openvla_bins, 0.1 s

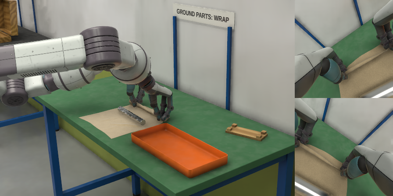R 56 75 1890, 4 94 34, 84 -21 50, 0, tips 21 52 154, 29 67 156, 4 59 154. L -48 21 2051, 4 94 34, -84 21 -49, 0, tips 21 -47 154, 30 -62 155, 4 -57 153. Base. Camera 1536, -4 -94 -34

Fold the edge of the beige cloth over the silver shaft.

126 124 126 128 128 128 0 128 128 128 128 128 128 128 128 128 126 124 126 128 128 128 0 128 128 128 128 128 128 128 128 128 128 128 128
